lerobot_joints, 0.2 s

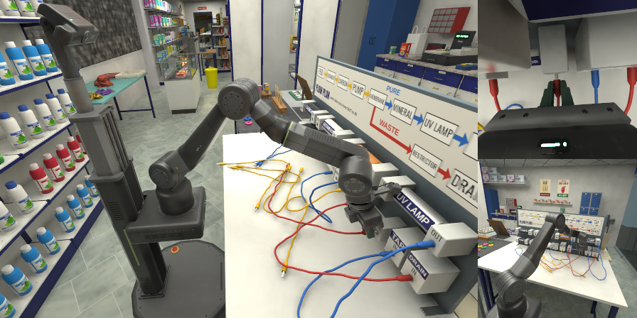R joints 25 52 54 11 54 -29, 699 -328 81, 38 0 -93, -1 -100 0, 12. Torso joints 387. Base. Camera 305 -789 635, 4 86 -51, 100 -7 -5
{"j1.pos": 24.7, "j2.pos": 52.4, "j3.pos": 53.8, "j4.pos": 11.0, "j5.pos": 53.9, "j6.pos": -29.4, "grip.pos": 11, "t1.pos": 387.1, "forward.pos": 0.0, "left.pos": 0.0, "turn_left.pos": 0.0}

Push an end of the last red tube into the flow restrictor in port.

{"j1.pos": 24.4, "j2.pos": 53.1, "j3.pos": 52.4, "j4.pos": 11.4, "j5.pos": 53.7, "j6.pos": -29.2, "grip.pos": 0, "t1.pos": 387.2, "forward.pos": 0.0, "left.pos": 0.0, "turn_left.pos": 0.0}
